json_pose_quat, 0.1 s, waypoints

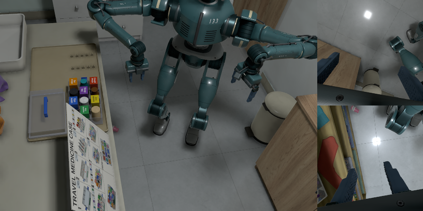R 300 -245 805, -1 0 -100, -57 82 1, 50. L 381 268 1022, 0 0 -100, -72 -69 0, 110. Base. Camera 1398 115 2008, -62 -13 -77, -30 95 9
{"right": {"position": [0.300, -0.245, 0.805], "rotation": [0.003, 0.301, -0.953, -0.002], "gripper": 0.050}, "left": {"position": [0.381, 0.268, 1.022], "rotation": [0.001, -0.920, 0.392, 0.000], "gripper": 0.110}, "base": [0.000, 0.000, 0.000]}

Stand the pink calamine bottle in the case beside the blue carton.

{"right": {"position": [0.288, -0.256, 0.731], "rotation": [0.002, 0.409, -0.913, 0.000]}, "left": {"rotation": [0.000, -0.921, 0.390, 0.002]}, "base": [0.000, 0.000, 0.001]}
